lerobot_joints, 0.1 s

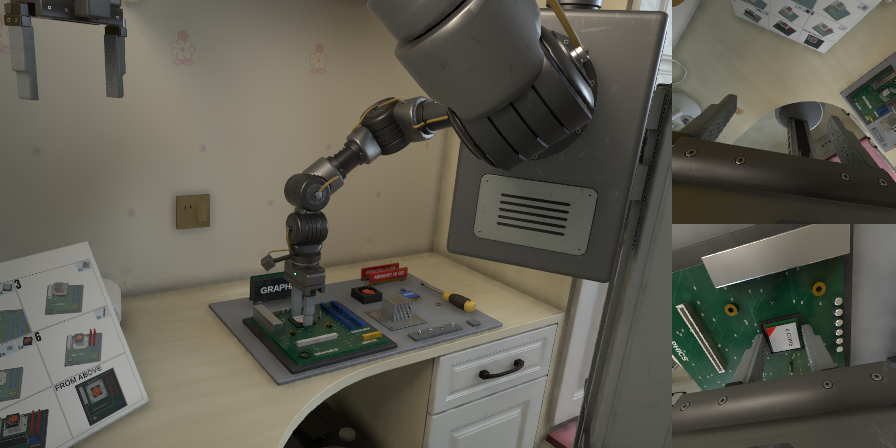R joints 76 25 -120 78 -53 -6 -91, 522 -247 804, 0 0 -100, 83 -55 -1, 44. L joints 138 25 -133 84 -78 44 137, 556 310 1306, 0 0 -100, 0 -100 0, 110. Torso joints 851. Base. Camera 9 787 1351, 38 -88 -27, -91 -41 7
{"right_j1.pos": 75.6, "right_j2.pos": 24.7, "right_j3.pos": -119.6, "right_j4.pos": 78.2, "right_j5.pos": -52.7, "right_j6.pos": -5.7, "right_j7.pos": -91.3, "right_grip.pos": 40, "left_j1.pos": 138.3, "left_j2.pos": 25.1, "left_j3.pos": -133.3, "left_j4.pos": 84.2, "left_j5.pos": -77.5, "left_j6.pos": 44.1, "left_j7.pos": 137.1, "left_grip.pos": 100, "t1.pos": 850.6, "forward.pos": 0.0, "left.pos": 0.0, "turn_left.pos": 0.0}

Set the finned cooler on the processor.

{"right_j1.pos": 76.6, "right_j2.pos": 25.8, "right_j3.pos": -119.3, "right_j4.pos": 80.4, "right_j5.pos": -53.5, "right_j6.pos": -6.1, "right_j7.pos": -90.5, "right_grip.pos": 40, "left_j1.pos": 138.4, "left_j2.pos": 25.1, "left_j3.pos": -133.3, "left_j4.pos": 84.3, "left_j5.pos": -77.5, "left_j6.pos": 44.1, "left_j7.pos": 137.2, "left_grip.pos": 100, "t1.pos": 850.7, "forward.pos": 0.0, "left.pos": 0.0, "turn_left.pos": 0.0}
